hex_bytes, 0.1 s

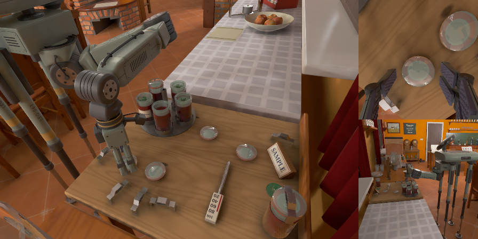R -192 470 379, 0 100 0, 38 0 -93, 76. Base. Camera 504, -5 66 75, 100 7 0

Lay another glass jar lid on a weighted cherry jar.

8018008238008008005E5800800800
